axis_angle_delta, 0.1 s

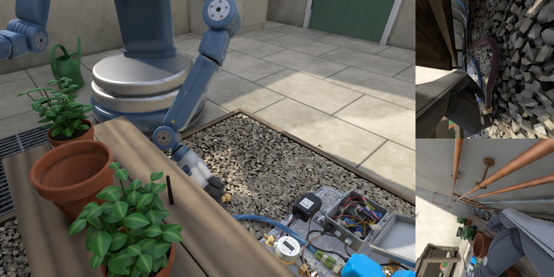R 832 -106 552, 2 100 1, 91 -1 -42, 136, tips 21 -16 175, 30 148 177, 6 149 178, -18 150 173, -40 147 146. L 681 446 72, -18 71 -68, -98 -20 5, 18, tips 21 -38 177, 22 -95 178, 9 -62 105, -14 -57 94, -30 -55 85. Camera 1295 484 775, -80 -10 -59, -11 99 -2

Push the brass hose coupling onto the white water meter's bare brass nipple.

right position: 0.0 0.0 0.0; rotation: 0.44 -0.88 -0.18 0.1; thumb: 0.0 0.0 0.0
left position: 0.0 0.1 0.0; rotation: 0.35 -0.44 -0.83 0.1; gripper: 1.6; thumb: 0.0 -0.3 0.0; index: 0.0 0.3 0.0; middle: 0.0 0.0 0.0; ring: 0.0 0.0 0.0; little: 0.0 0.0 0.0
